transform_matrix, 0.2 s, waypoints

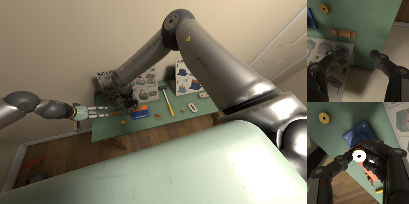R 482 30 960, -1 0 -100, 85 -52 -1, 20, tips 0 -17 143, 23 15 145, 0 21 146, -23 16 145. L 468 268 1018, 25 -19 -95, 8 98 -18, 44, tips 0 31 145, 23 -103 129, 0 -30 147, -23 -103 129. Base. Head -16 58. Camera 121 -16 1601, 50 -15 -85, -28 -96 0
right matrix: 0.523 0.852 -0.008 0.482 0.852 -0.523 -0.002 0.030 -0.006 -0.006 -1.000 0.960; gripper: 0.020; thumb: 0.000 -0.017 0.143; index: 0.023 0.015 0.145; middle: 0.000 0.021 0.146; ring: -0.023 0.016 0.145
left matrix: -0.966 0.076 0.248 0.468 0.027 0.981 -0.193 0.268 -0.258 -0.180 -0.949 1.018; gripper: 0.044; thumb: 0.000 0.031 0.145; index: 0.023 -0.103 0.129; middle: 0.000 -0.030 0.147; ring: -0.023 -0.103 0.129
base: 0.000 0.000 0.000
head: -0.286 1.021

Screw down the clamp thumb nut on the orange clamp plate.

right matrix: 0.853 0.522 -0.009 0.482 0.522 -0.853 0.001 0.029 -0.007 -0.005 -1.000 0.960; gripper: 0.005; thumb: 0.000 -0.010 0.142; index: 0.023 0.012 0.145; middle: 0.000 0.014 0.145; ring: -0.023 0.013 0.145
left matrix: -0.966 0.076 0.248 0.468 0.028 0.981 -0.193 0.268 -0.258 -0.180 -0.949 1.018
head: -0.284 1.019
